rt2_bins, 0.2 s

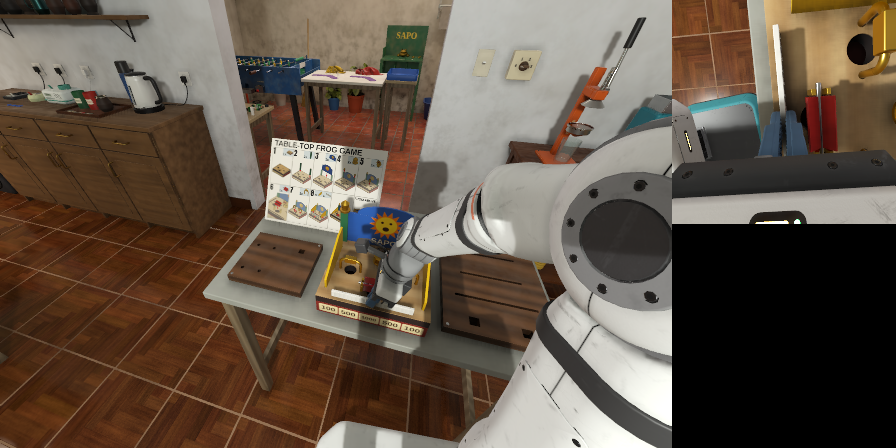R 391 139 64, 3 32 -95, 99 -12 0, 5. Base. Camera 8 164 604, 76 12 -63, 16 -99 0

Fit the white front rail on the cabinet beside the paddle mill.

0 128 128 128 128 128 128 221 128 128 128
